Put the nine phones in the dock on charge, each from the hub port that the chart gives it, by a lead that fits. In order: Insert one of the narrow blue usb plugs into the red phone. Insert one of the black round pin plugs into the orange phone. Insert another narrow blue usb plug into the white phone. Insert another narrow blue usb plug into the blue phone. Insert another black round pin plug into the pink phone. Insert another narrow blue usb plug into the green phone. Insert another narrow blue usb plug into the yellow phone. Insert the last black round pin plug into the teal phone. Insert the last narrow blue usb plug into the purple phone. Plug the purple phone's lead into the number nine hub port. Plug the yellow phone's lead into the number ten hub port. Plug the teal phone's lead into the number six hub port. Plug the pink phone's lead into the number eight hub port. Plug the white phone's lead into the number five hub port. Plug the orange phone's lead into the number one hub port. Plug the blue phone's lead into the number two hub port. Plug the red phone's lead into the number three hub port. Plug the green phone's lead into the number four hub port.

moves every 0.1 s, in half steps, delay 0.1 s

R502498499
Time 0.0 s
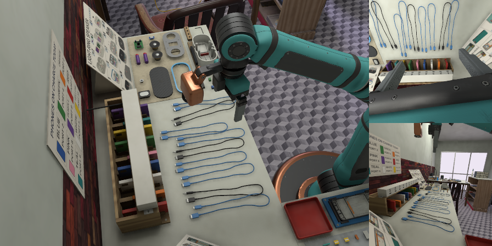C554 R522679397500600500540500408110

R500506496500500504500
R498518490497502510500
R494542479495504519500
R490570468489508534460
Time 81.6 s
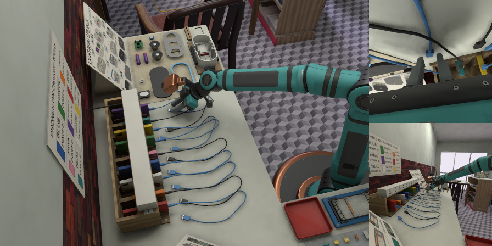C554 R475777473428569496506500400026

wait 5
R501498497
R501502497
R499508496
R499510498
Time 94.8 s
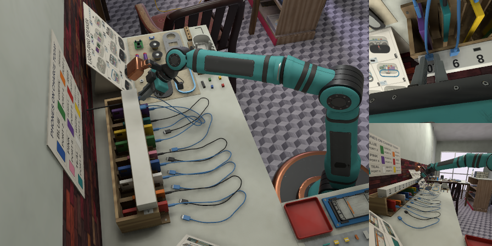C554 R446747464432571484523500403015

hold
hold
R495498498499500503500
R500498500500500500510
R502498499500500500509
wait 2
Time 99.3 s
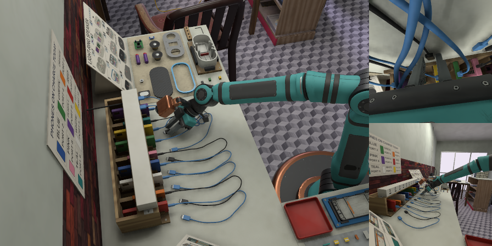C554 R471779445431569478530500405023

hold
R502496499500500500477
hold
hold
hold
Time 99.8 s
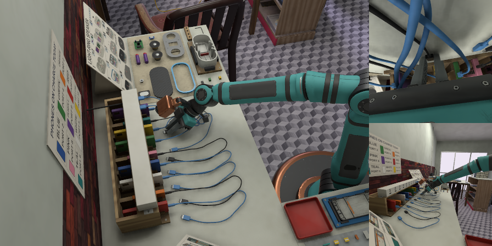C554 R471779445431569478530500405015

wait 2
R503490497
R507478495
R513454489500498500500
R521430481500496500500
R525400475500494500500
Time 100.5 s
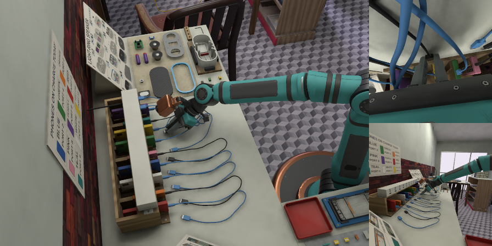C554 R472777444431569478530500405015

R525380471500494500500
R517370472
R507374467500500500500
R491394450500508500500
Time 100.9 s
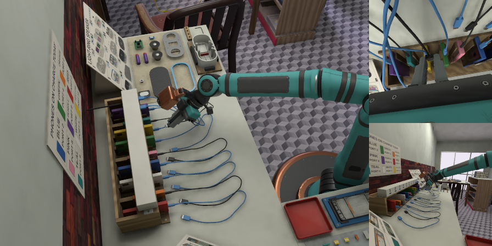C554 R475759440432569476533500406015

R478420427500514500500
R460456408501516502500
R448484404501516502500
R441506420501512502500
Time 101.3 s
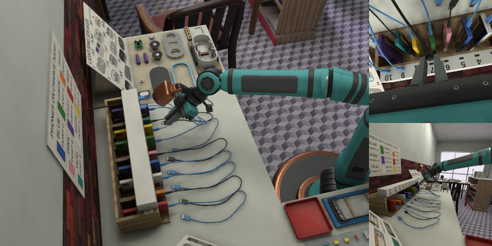C554 R472745430431570480528500404015

R445514440499508503500
R459512465
R471506481
R486500492
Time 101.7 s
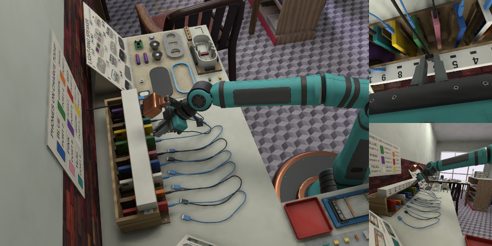C554 R463747419430569484522500402015

hold
hold
hold
hold
